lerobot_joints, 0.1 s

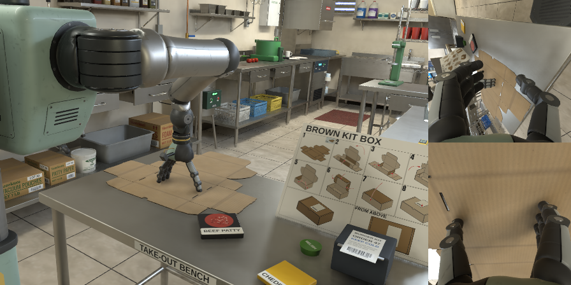R joints 91 12 -121 79 -59 6 71, 566 -74 17, 1 1 -100, 5 100 1, 126, tips 0 -78 144, 23 74 146, 0 74 146, -23 74 147. L joints 93 88 -115 125 -40 30 40, 364 220 158, -1 -79 -62, 0 62 -79, 59, tips 0 40 145, 23 -37 146, 0 -37 147, -23 -37 147. Torso joints 757. Base. Camera -472 -739 546, 85 44 -30, 47 -88 5
{"right_j1.pos": 91.2, "right_j2.pos": 12.2, "right_j3.pos": -120.7, "right_j4.pos": 78.6, "right_j5.pos": -59.4, "right_j6.pos": 6.3, "right_j7.pos": 71.1, "right_grip.pos": 100, "right_thumb_x.pos": 0.0, "right_thumb_y.pos": -78.0, "right_thumb_z.pos": 143.9, "right_index_x.pos": 23.0, "right_index_y.pos": 74.4, "right_index_z.pos": 146.4, "right_middle_x.pos": 0.0, "right_middle_y.pos": 74.2, "right_middle_z.pos": 146.5, "right_ring_x.pos": -23.0, "right_ring_y.pos": 74.0, "right_ring_z.pos": 146.5, "left_j1.pos": 92.9, "left_j2.pos": 87.5, "left_j3.pos": -114.9, "left_j4.pos": 124.9, "left_j5.pos": -40.4, "left_j6.pos": 29.9, "left_j7.pos": 40.5, "left_grip.pos": 47, "left_thumb_x.pos": 0.0, "left_thumb_y.pos": 39.6, "left_thumb_z.pos": 144.7, "left_index_x.pos": 23.0, "left_index_y.pos": -37.4, "left_index_z.pos": 146.4, "left_middle_x.pos": 0.0, "left_middle_y.pos": -37.4, "left_middle_z.pos": 146.6, "left_ring_x.pos": -23.0, "left_ring_y.pos": -37.4, "left_ring_z.pos": 146.6, "t1.pos": 756.9, "forward.pos": 0.0, "left.pos": 0.0, "turn_left.pos": 0.0}

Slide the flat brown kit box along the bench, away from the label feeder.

{"right_j1.pos": 90.9, "right_j2.pos": 9.9, "right_j3.pos": -120.5, "right_j4.pos": 82.4, "right_j5.pos": -59.4, "right_j6.pos": 4.7, "right_j7.pos": 74.9, "right_grip.pos": 95, "right_thumb_x.pos": 0.0, "right_thumb_y.pos": -71.5, "right_thumb_z.pos": 146.9, "right_index_x.pos": 23.0, "right_index_y.pos": 73.6, "right_index_z.pos": 146.8, "right_middle_x.pos": 0.0, "right_middle_y.pos": 73.6, "right_middle_z.pos": 146.8, "right_ring_x.pos": -23.0, "right_ring_y.pos": 73.6, "right_ring_z.pos": 146.8, "left_j1.pos": 92.5, "left_j2.pos": 87.3, "left_j3.pos": -115.3, "left_j4.pos": 124.4, "left_j5.pos": -40.0, "left_j6.pos": 29.9, "left_j7.pos": 39.9, "left_grip.pos": 48, "left_thumb_x.pos": 0.0, "left_thumb_y.pos": 40.5, "left_thumb_z.pos": 144.9, "left_index_x.pos": 23.0, "left_index_y.pos": -38.4, "left_index_z.pos": 146.7, "left_middle_x.pos": 0.0, "left_middle_y.pos": -38.5, "left_middle_z.pos": 146.8, "left_ring_x.pos": -23.0, "left_ring_y.pos": -38.5, "left_ring_z.pos": 146.8, "t1.pos": 758.3, "forward.pos": -0.1, "left.pos": -0.1, "turn_left.pos": 0.0}
